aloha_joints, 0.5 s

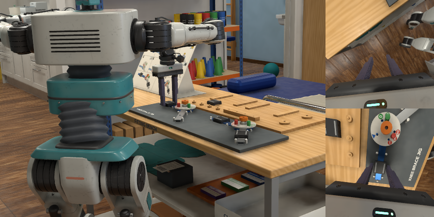R joints 87 32 -99 84 -91 79 7, 519 -166 31, 0 0 -100, -71 71 0, 50. L joints 96 50 -88 104 96 -96 -15, 455 237 162, 0 0 -100, -93 -36 0, 50. Torso joints 340. Base. Camera -1529 -617 522, 94 22 -24, 22 -98 -4
[1.678, 0.872, -1.533, 1.807, 1.667, -1.672, -0.262, 0.39, 1.516, 0.553, -1.727, 1.460, -1.596, 1.381, 0.125, 0.39, 0.340, 0.000, 0.000, 0.000]

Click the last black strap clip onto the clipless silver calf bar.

[1.678, 0.871, -1.533, 1.806, 1.667, -1.672, -0.261, 0.39, 1.590, 0.603, -1.685, 1.476, -1.543, 1.468, 0.083, 0.39, 0.340, 0.000, 0.000, 0.000]
